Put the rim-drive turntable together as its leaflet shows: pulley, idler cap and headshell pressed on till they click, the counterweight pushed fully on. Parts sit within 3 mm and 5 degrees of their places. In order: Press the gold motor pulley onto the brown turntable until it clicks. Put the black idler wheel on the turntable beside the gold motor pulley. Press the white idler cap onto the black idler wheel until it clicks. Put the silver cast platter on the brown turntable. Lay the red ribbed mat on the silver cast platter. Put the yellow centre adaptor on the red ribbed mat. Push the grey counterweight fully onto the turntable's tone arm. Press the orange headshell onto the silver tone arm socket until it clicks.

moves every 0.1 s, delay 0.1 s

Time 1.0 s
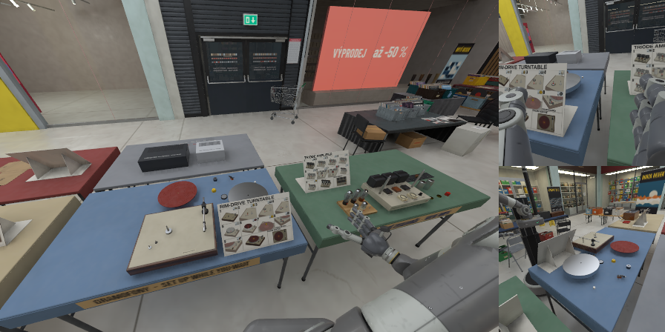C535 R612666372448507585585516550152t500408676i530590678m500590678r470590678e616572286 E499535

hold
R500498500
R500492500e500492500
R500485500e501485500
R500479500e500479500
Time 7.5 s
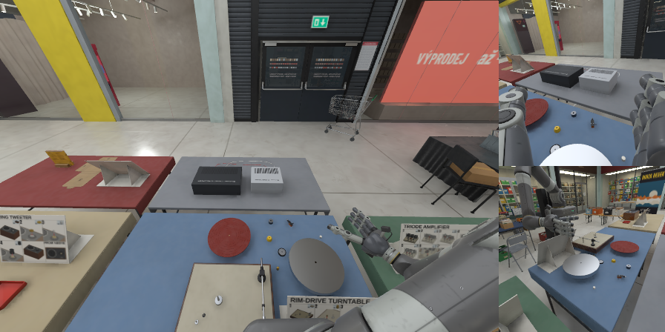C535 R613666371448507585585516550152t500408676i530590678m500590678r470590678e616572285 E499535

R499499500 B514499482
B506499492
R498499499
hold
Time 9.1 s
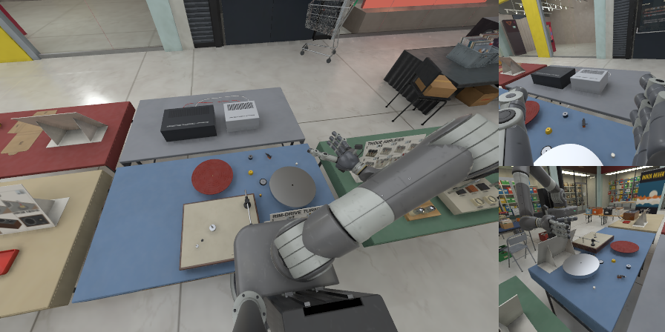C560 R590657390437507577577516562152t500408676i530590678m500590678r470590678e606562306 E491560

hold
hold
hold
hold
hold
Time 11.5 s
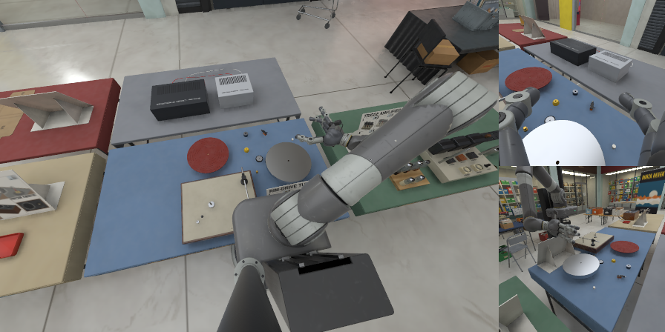C563 R574671389421528555556494583111t500428676i530625657m500562678r470625657e601563317 E490563

R482519496500487486500t500508499m500488500
R482518496500487486500t500509499m500488500
R483517496500488486500t500509500m500488500
R483517497500488486500t500509500m500488500
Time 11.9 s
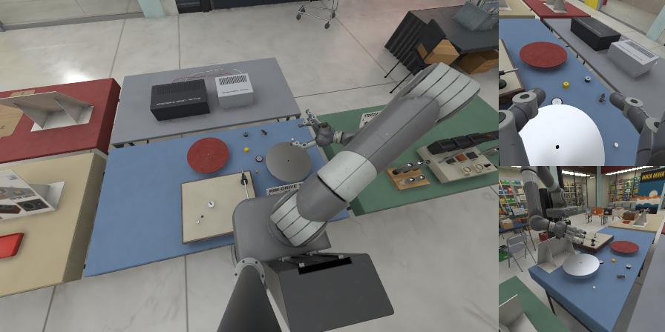C563 R566680387419544540536483592088t500437676i530625657m500548678r470625657e595562323 E490563

R483517497500487486500t500510500m500495500
R482517496500487486500t500510500m500495500
R482517496500487486500t500510500m500496500
R482517496500487486500t500512500
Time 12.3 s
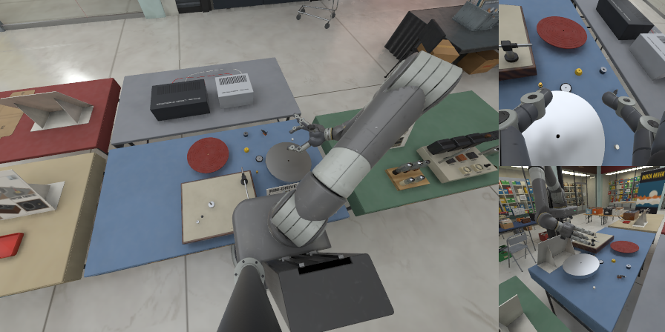C563 R558689385424560525514478596069t500447676i530625657m500540678r470625657e586559328 E490563

R482518496501488485500t500512500
R482519496501488485500t500502500m500494499
R481519495500487486500t500509498i500497503m500483496r500497503
R480520495500487486500t500502500i500500499m500498500r500500499
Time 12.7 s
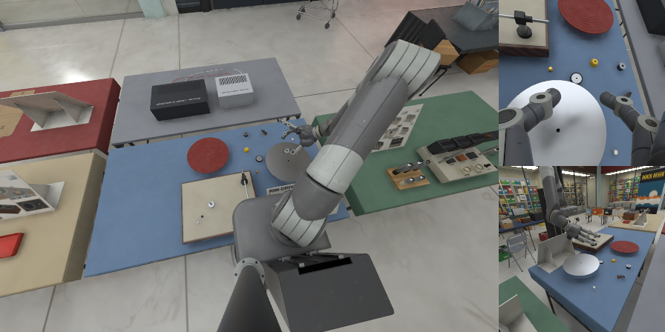C563 R551697383435575512490476597054t500457676i530625657m500534678r470625657e576557334 E490563

R479521495501487486500t500510498i500498502m500492498r500498502
R478523494501488486500t500501501i500502498m500510502r500502498
R478524494500488485500
R477526494500487485500
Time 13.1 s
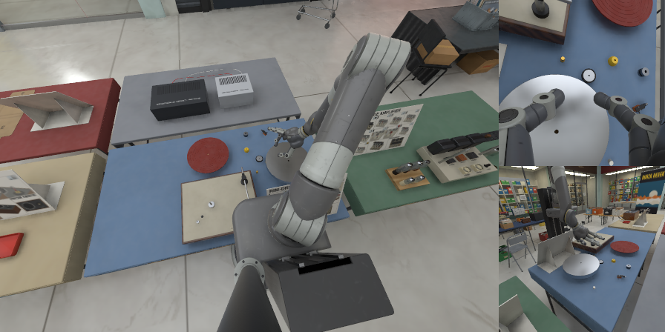C563 R542708380450587501467480592045t500463675i530624658m500531677r470624658e563558341 E490563

R476528493501487486500i500503497r500503497
R476528492501488487500
R478526492500489488500
R481522494500491489500
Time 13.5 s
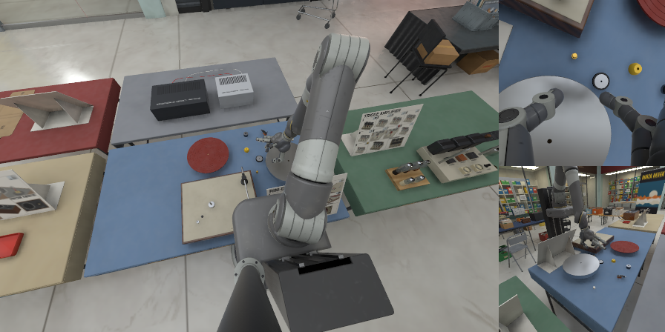C563 R532720377469595494447488584052t500461676i530622659m500536678r470622659e547562348 E490563

R485518496501493492500
R491511497501496495500
hold
hold
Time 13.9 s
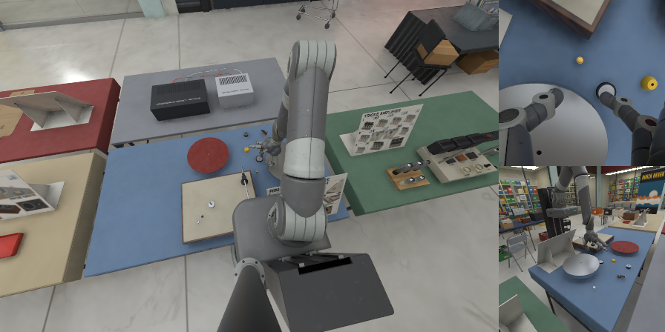C563 R527727375479598492439493579052t500461676i530622659m500536678r470622659e538565351 E490563

hold
R498502499t500501500i500502498m500499500r500502498
R492515494t500505500m500495500
R486529489e501522513
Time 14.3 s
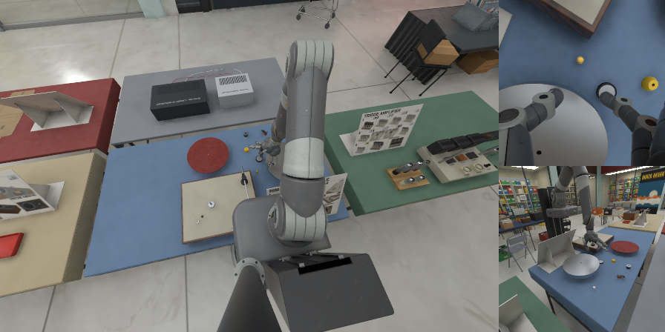C563 R526728374480598493439493579052t500461676i530622660m500536678r470622660e538567352 E490563

R484535488t500505500i500503497m500495500r500503497e503528515
R483534488t500505500m500495500e506529514
R486531488t500505500m500495500e508528512
R488528490t500505500m500495500
